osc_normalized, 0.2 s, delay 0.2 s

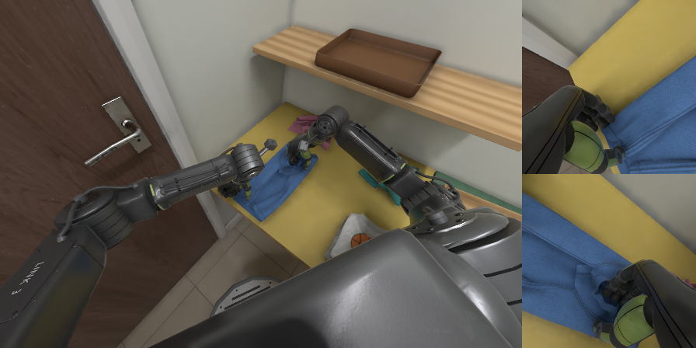R 445 -329 34, -22 -9 -97, 90 37 -24, 35, tips 15 22 124, 21 71 125, 4 72 125, -13 72 122, -28 73 109. L 412 -99 33, -22 -10 -97, -87 -43 25, 34, tips 15 -22 124, 21 -72 125, 4 -71 125, -12 -72 121, -28 -74 109. Base. Head -23 54. Camera 90 -31 587, 54 -23 -81, -39 -92 0

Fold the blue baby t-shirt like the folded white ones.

[-0.056, 0.000, -0.003, -0.010, 0.007, -0.136, 0.27, 0.000, 0.000, 0.000, 0.000, 0.000, 0.000, 0.000, 0.000, 0.000, 0.000, 0.000, 0.000, 0.000, 0.000, 0.000, -0.009, 0.010, 0.040, 0.000, 0.000, 0.000, 0.28, 0.000, 0.000, 0.000, 0.000, 0.000, 0.000, 0.000, 0.000, 0.000, 0.000, 0.000, 0.000, 0.000, 0.000, 0.000, 0.000, 0.000, 0.000, 0.000, 0.000]
